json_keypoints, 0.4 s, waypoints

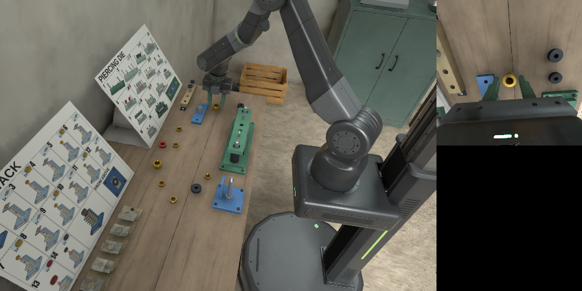R 483 -332 30, 0 0 -100, -100 7 0, 42. Base. Camera 381 665 775, 6 -71 -70, -99 -14 6
{"arm": {"points": [483.6, -331.6, 150.0, 514.3, -334.1, 30.0, 452.5, -329.5, 30.0]}, "base": [0.0, 0.0, 0.000]}

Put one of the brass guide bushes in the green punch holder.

{"arm": {"points": [483.7, -331.6, 149.2, 503.9, -333.3, 29.1, 463.1, -330.2, 29.2]}, "base": [0.0, -0.2, -0.001]}
